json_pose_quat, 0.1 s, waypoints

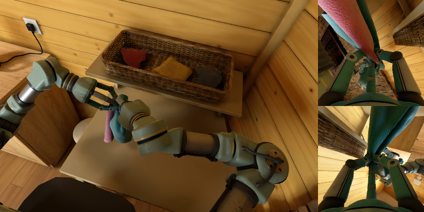R 466 12 379, 63 58 -51, -67 74 2, 3, tips 0 -6 148, 8 7 147, -9 8 147. L 482 56 342, 9 -89 -44, 100 8 6, 2, tips 0 13 147, 7 -3 147, -6 -2 148. Base. Camera 118 -174 874, 60 13 -79, 29 -95 7
{"right": {"position": [0.466, 0.012, 0.379], "rotation": [0.460, -0.309, 0.812, 0.185], "gripper": 0.003, "thumb": [0.000, -0.006, 0.148], "index": [0.008, 0.007, 0.147], "middle": [-0.009, 0.008, 0.147]}, "left": {"position": [0.482, 0.056, 0.342], "rotation": [0.405, 0.586, 0.612, -0.343], "gripper": 0.002, "thumb": [0.000, 0.013, 0.147], "index": [0.007, -0.003, 0.147], "middle": [-0.006, -0.002, 0.148]}, "base": [0.000, 0.000, 0.000]}

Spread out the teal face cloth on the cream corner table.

{"right": {"position": [0.466, 0.010, 0.373], "rotation": [0.449, -0.386, 0.771, 0.235], "gripper": 0.050, "thumb": [0.000, 0.031, 0.118], "index": [-0.030, -0.018, 0.105], "middle": [0.030, -0.018, 0.105]}, "left": {"position": [0.479, 0.064, 0.342], "rotation": [0.391, 0.594, 0.604, -0.362], "gripper": 0.052, "thumb": [0.000, -0.021, 0.121], "index": [-0.035, 0.020, 0.102], "middle": [0.036, 0.021, 0.101]}}
